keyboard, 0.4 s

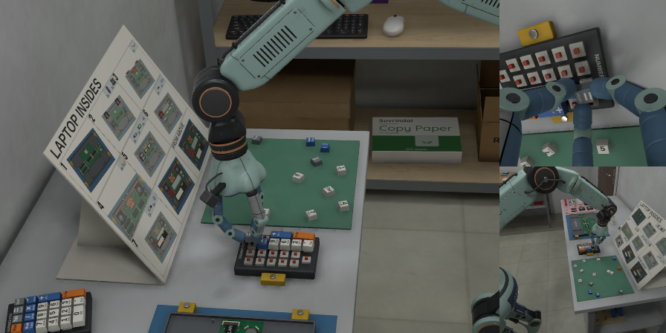R -75 908 1059, 13 98 -18, -56 22 80, 16, tips 0 -16 147, 14 8 146, -14 8 146. Base. Camera 960, -5 59 81, 100 8 0

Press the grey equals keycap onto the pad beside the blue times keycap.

> f4 s1 x15
